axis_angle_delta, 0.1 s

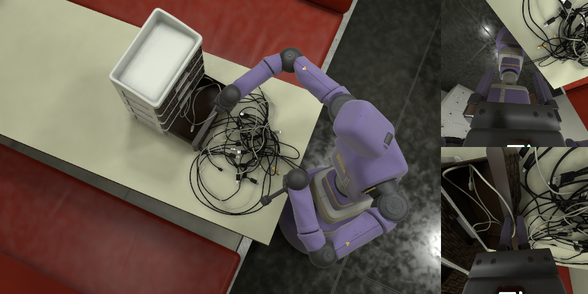R 368 -396 90, 15 -19 -97, -61 75 -25, 9. L 277 -1 233, 0 0 -100, 0 -100 0, 68. Camera 562 243 1883, -8 -27 -96, -94 35 -2

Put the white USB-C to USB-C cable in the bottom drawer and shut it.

right position: 0.0 0.1 0.0; gripper: 0.0
left position: 0.0 0.0 0.0
